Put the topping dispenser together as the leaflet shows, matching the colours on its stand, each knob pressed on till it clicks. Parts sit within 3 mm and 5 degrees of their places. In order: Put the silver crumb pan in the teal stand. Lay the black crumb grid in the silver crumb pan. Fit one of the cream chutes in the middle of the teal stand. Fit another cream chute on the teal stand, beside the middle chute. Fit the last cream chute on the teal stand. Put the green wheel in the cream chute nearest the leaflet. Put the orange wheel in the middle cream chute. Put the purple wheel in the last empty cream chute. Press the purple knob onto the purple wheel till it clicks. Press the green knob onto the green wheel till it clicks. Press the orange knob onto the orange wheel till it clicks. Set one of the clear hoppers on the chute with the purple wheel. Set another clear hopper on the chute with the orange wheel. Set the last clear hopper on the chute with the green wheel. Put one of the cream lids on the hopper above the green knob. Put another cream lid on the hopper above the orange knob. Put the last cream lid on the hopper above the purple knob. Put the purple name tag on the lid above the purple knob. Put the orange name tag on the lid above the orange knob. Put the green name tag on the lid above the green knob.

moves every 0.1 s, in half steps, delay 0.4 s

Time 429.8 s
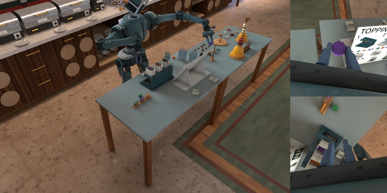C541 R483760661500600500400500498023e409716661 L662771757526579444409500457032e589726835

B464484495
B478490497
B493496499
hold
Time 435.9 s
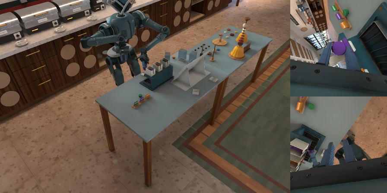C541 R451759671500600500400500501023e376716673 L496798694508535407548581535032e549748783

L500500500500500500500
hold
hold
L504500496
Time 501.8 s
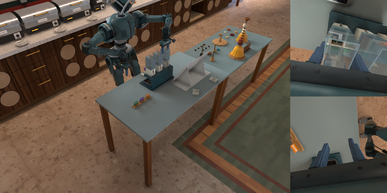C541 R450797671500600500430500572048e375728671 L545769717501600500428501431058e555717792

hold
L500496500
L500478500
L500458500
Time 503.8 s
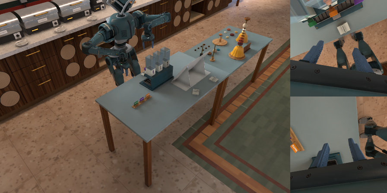C541 R450797671500600500430500572048e375728671 L504764726501600500400501492073e550712785

Re498506500 L488612502500548500500e494554490
L492614500500542500500e492556490
L494616502500536502500e490558492
L498608500498530502500
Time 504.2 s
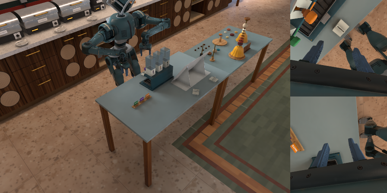C541 R450797671500600500430500572048e375728671 L498787727501600500405500531073e550726781

L500588500498518500500
L498562500500510500500
L500532500
hold
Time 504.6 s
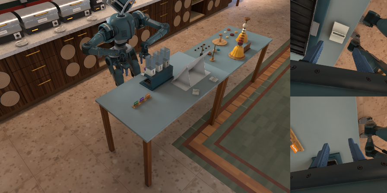C541 R450797671500600500430500572048e375729671 L496812728500600501420500560073e548738778

hold
L500498500
hold
hold
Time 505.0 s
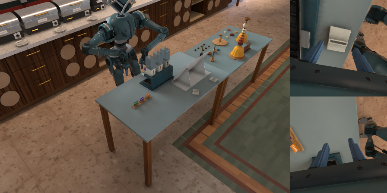C541 R450797671500600500430500572048e375729671 L496826728500600501427499568073e546746777

L500518498
L500536496498498498500
L498542496
L498536498
L500522500
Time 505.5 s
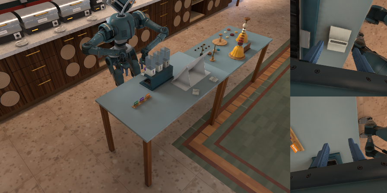C541 R450797671500600500430500572048e375729671 L496827728500600500427500568073e546746778

hold
hold
hold
L500500500500500500473
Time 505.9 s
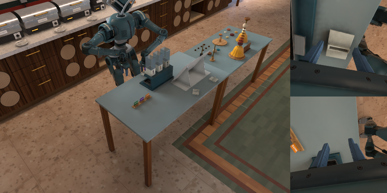C541 R450797671500600500430500572048e375729671 L496835727501600500426501567073e544751777

hold
hold
hold
hold
hold
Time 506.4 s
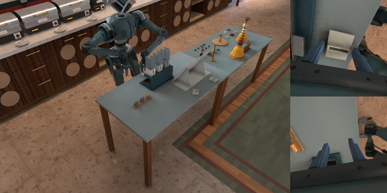C541 R450797671500600500430500572048e375729671 L496835728501600500426501567065e544751777

L500484500500500500493
L500454500500498500500
L502420500500490500500e516450501
L502392500500480500500
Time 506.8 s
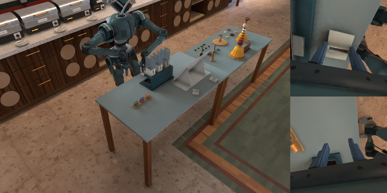C541 R450797671500600500430500572048e375729671 L496835728501600500426501567052e544751777

L504378500502470500500
L506376500502464502500
L506376500502460502500
Re498500500 L508378500502456500500e508432510
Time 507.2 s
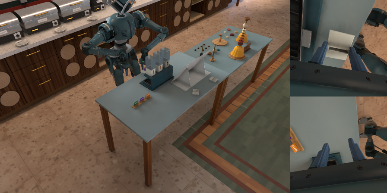C541 R450797671500600500430500572048e375729671 L496823727501600499423501563052e546746777

L512380498502452500500e504432508
L516382495500450500500e502434512
L520386495500450500500
L522388495502448500500
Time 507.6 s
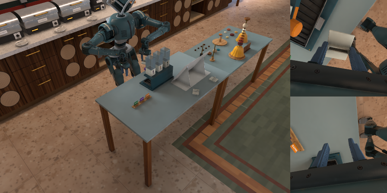C541 R450797671500600500430500572048e375729671 L497796727500600500408500539052e550733780

L530388493502448500500
L540392491500448500500
L556402488500450500500
L574416484500452500500e499458524
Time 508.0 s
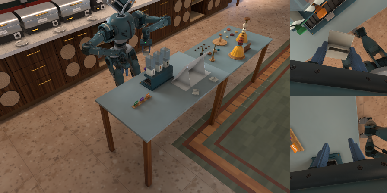C541 R450797671500600500430500572048e375729671 L501770727500600500400500502052e550718783

L593442479500454500500e503472524
L611474474500458500500e507492518
L617504474500462500500e508508510
L615526474500468498500e508518504
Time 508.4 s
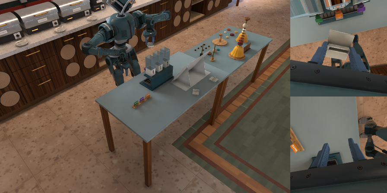C541 R450797671500600500430500572048e375729671 L511747725500600500407500464052e550707786

L591542479500476498500
L554550488500486498500
L522542495
L506520498
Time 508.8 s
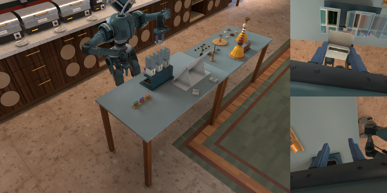C541 R450797671500600500430500572048e375729671 L535743720499600500422499437052e551704790

L502506498500500500500
L500500500
hold
L498504500500500498500
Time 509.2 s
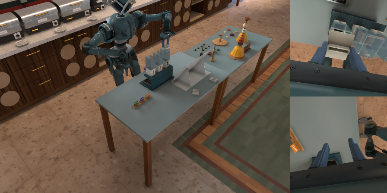C541 R450797671500600500430500572048e375729671 L545752717500600500428500430052e553709790

L498514500
L498520500498500498500
L500520500
L500516500
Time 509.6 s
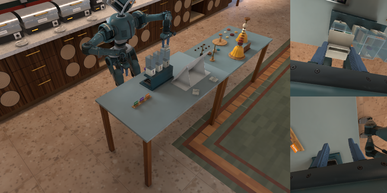C541 R450797671500600500430500572048e375729671 L545752717500600500428500430052e553710790

L500516500
L500512500
hold
hold
